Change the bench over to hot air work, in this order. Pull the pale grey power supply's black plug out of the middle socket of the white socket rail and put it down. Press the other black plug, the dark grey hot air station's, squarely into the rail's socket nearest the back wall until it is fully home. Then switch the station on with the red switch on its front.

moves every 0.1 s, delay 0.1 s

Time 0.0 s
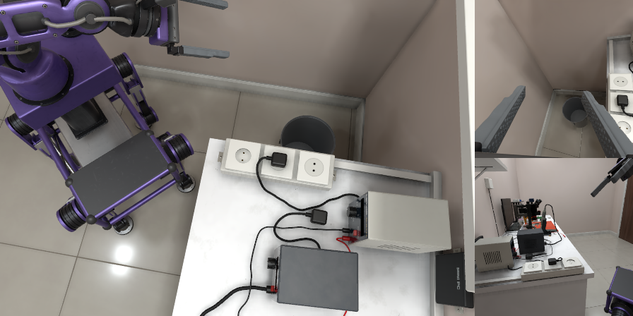C572 R493642359580554527504539408080e361594309

hold
R500503500
R500510500e500509500
R500518500e500518500
R500523500e500522501
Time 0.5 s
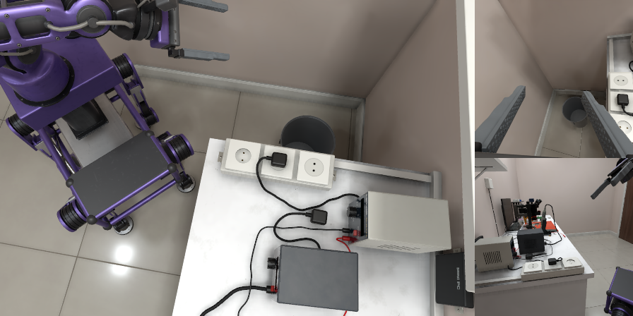C572 R493646359580554527504539408080e361595309

R500523500e500520501
R500522500e500520500
R500515500e500522498
hold
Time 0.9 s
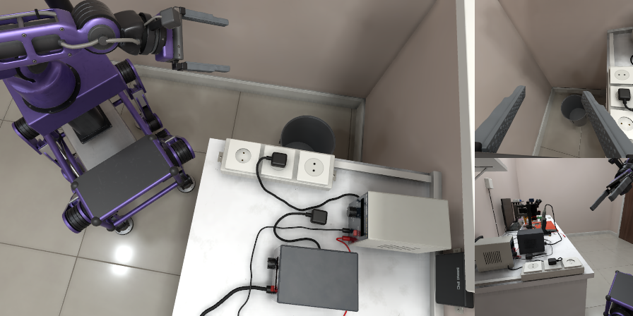C572 R493655359580554527504539408080e361604310

hold
hold
hold
hold
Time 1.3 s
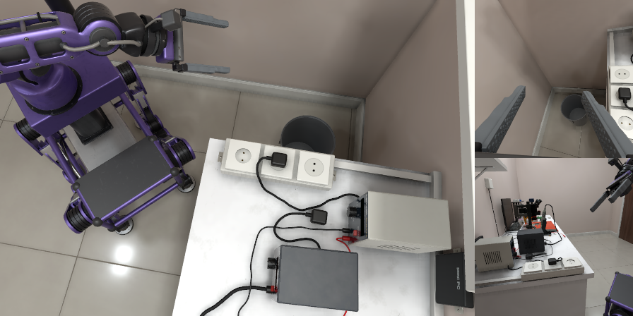C572 R493656359580554527505539408080e361608309

R505508492499501501500
R512516484497501502496
R518523477495502502500
R520528472493503503496
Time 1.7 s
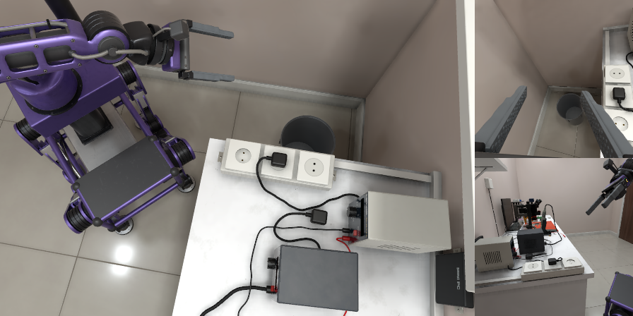C572 R497662353579556523502535407076e366607310

R522530469492503504500
R523531467491504505496
R523532467491505505500
R522533468490505505496
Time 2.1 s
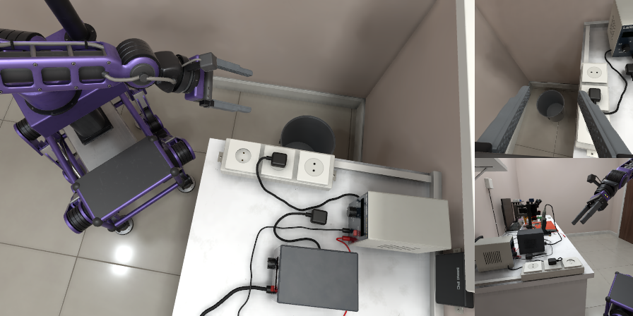C572 R507675339576564511495523403068e378604314

R522534469490504505500
R521535473490504505497
R520537476491505504500e539505508
R519538479492504504500e534519489
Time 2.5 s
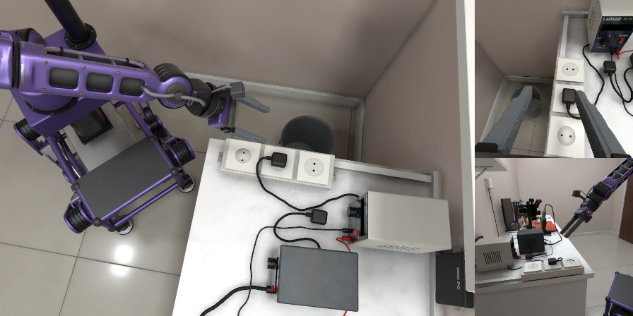C572 R515689328572569499489510401061e391602318

R516537483493503503500e527533470
R513533489495503502497e520541462
R510526494497502501500e514539467
R507520497498501500500e509532476
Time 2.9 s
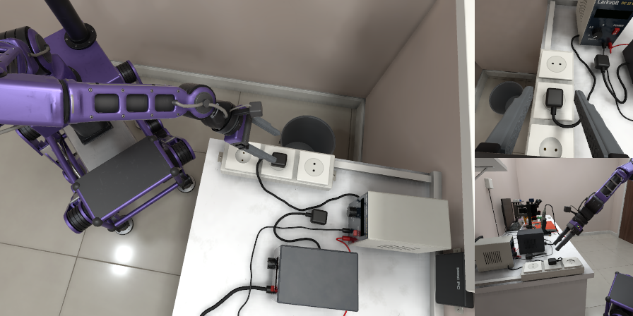C572 R522704322569572490485501401058e403615308

R503510500e504518487
hold
R500500500
hold
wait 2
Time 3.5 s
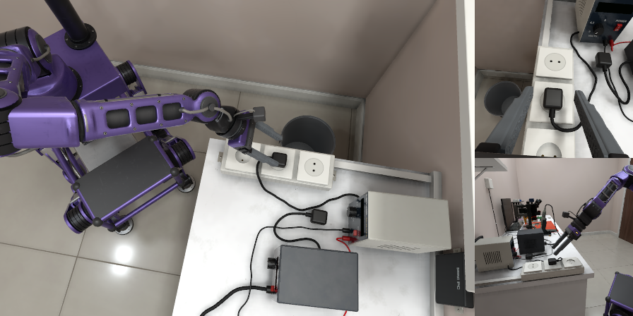C572 R523708322569572489485500401058e406624301

R502509499e503511493
R503518498500500500496e506524485
R505524498e507533481
R506525498500500500497e507537481
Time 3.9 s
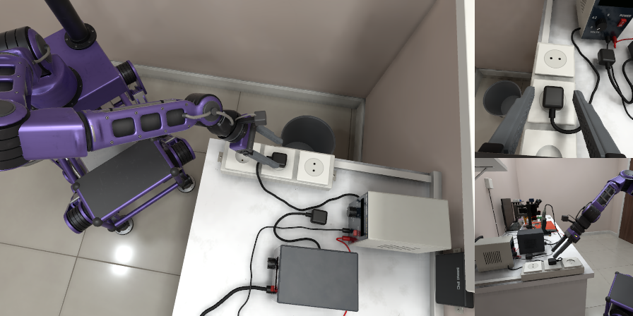C572 R524713322569572489485500401054e407629298

R506524498e506536484
R504519498e505531488
R503514499e502523491
R503509499e501516494
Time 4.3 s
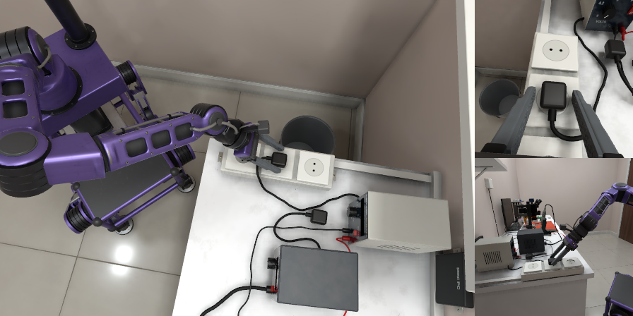C572 R526723321569572489485500401051e409643292

R502505499e501509497
hold
R500502500500500500460
R500502500500500500460
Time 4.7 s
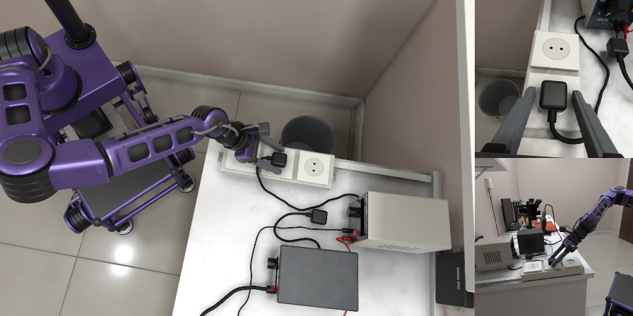C572 R527724321569572490485500401051e410648290

R500502500500500501460
R500502498500501501463
hold
hold
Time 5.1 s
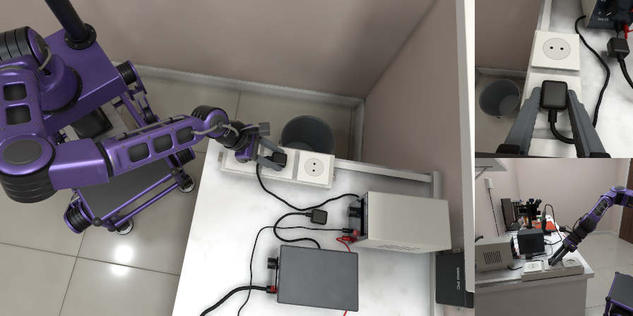C572 R527724321569572490485500401035e410648290

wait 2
R500499499
R499495499
R499491499
R499486499
R499481499
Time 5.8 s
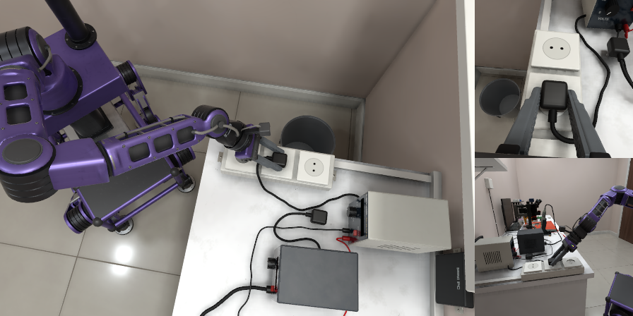C572 R527724321568572490485501401035e410647290

R499476500
R500478500
R500488500
R500494500
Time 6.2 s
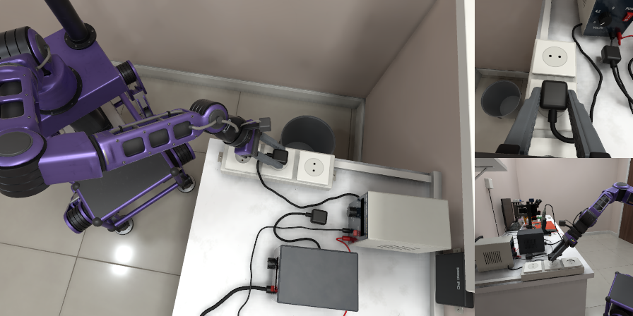C572 R527717321569572489485500401035e408642292

hold
hold
R493500489
R485500477
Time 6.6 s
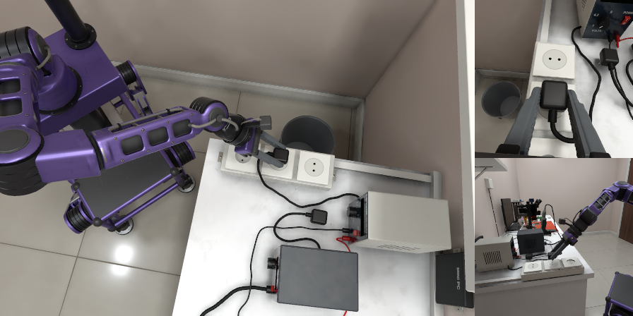C572 R527715321569572490485500401035e408641292

R478499466
R475501462e466499489
R476512464e471506489
R481524471e480515489
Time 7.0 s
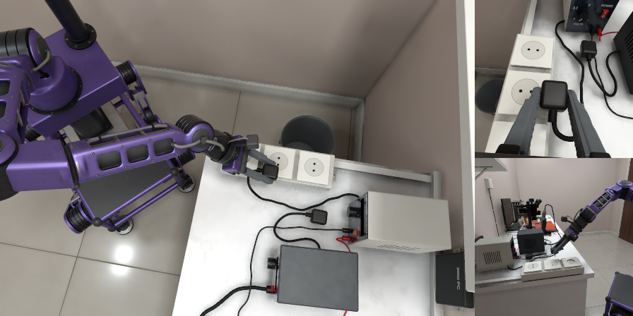C572 R518715308569572490485500401035e396640288

R489530483
R496530494
R500524500499500501500
R500516500
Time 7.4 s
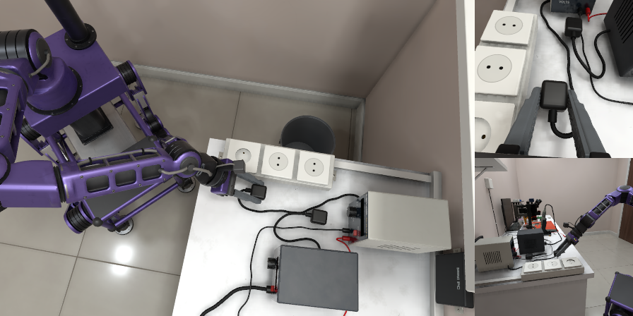C572 R513727300569572490485501401035e392648284

R499508500
hold
hold
R499503499500500501513
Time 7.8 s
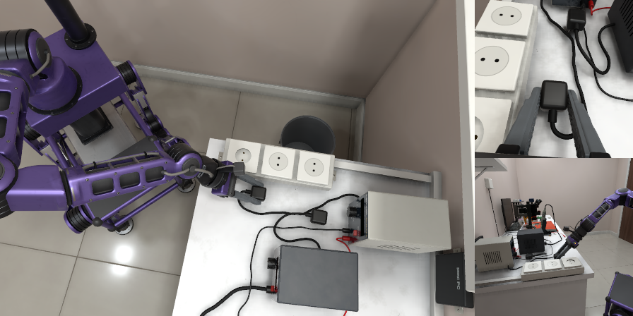C572 R513730300569571489485500401035e392651283

R499500499
R500486500
R502472500501500500500
R510468493505501497500
